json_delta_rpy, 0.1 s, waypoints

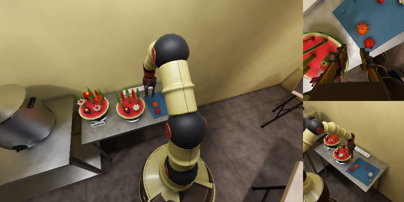R 557 -231 204, 0 0 -100, -76 -65 0, 33. Camera 37 144 982, 47 -36 -80, -60 -80 0

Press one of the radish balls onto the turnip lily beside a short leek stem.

{"arm": {"position": {"x": 3.1, "y": -66.0, "z": -37.8}, "rotation": {"roll": -0.2, "pitch": -0.2, "yaw": 10.0}}}
